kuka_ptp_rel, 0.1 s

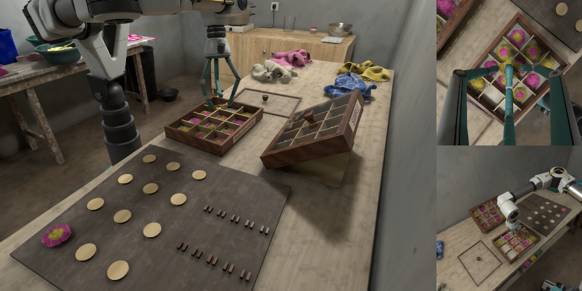R joints 110 22 -102 98 -89 93 72, 523 -38 102, 14 -23 -96, -99 -6 -13, 54, tips 0 -33 199, 31 17 200, 27 -15 166. Torso joints 269. Base. Camera 836 -779 472, -33 76 -56, 92 39 -1

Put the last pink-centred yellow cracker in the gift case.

PTP_REL {A1 0.15, A2 -3.89, A3 0.07, A4 -2.74, A5 0.34, A6 0.72, A7 1.04}
GRIP(38.8)
